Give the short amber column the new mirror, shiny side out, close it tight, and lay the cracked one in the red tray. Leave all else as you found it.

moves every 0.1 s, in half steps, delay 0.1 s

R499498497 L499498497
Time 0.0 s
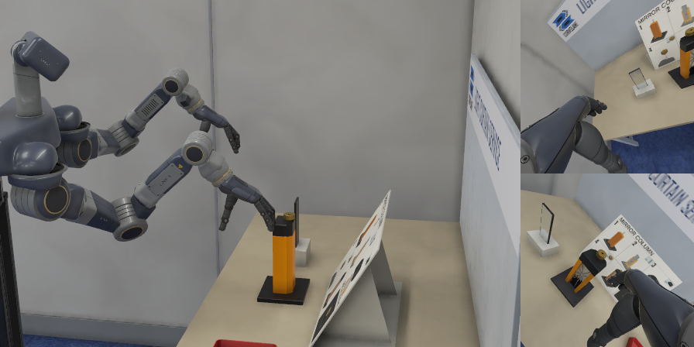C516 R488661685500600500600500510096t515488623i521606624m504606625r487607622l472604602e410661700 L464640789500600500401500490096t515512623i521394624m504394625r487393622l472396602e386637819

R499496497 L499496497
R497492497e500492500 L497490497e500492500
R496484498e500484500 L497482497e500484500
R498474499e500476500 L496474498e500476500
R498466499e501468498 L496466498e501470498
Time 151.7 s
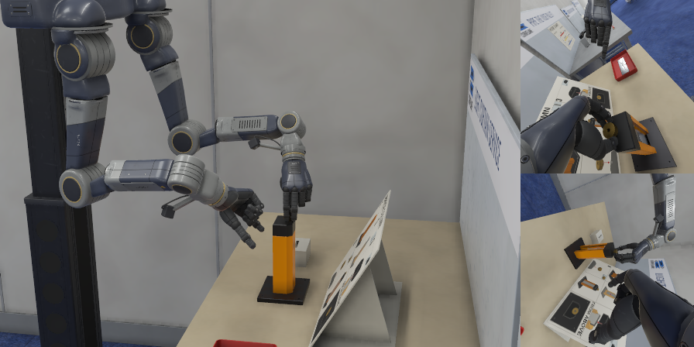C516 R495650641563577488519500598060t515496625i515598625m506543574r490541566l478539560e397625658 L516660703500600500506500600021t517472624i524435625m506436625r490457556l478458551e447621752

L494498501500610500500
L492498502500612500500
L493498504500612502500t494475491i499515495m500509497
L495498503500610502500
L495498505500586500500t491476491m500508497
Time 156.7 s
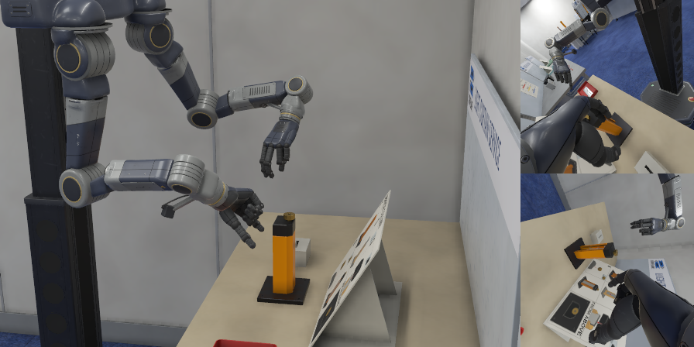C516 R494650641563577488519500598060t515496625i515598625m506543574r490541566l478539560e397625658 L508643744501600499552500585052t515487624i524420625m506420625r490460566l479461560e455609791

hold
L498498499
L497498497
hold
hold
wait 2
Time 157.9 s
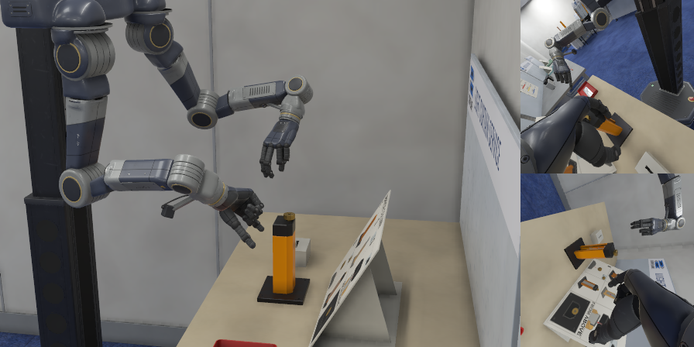C516 R494650641563577488519500598060t515496625i515598625m506543574r490541566l478539560e397625658 L507643744501600499552500585052t515487624i524420625m506420625r490460566l479461560e456609791

done
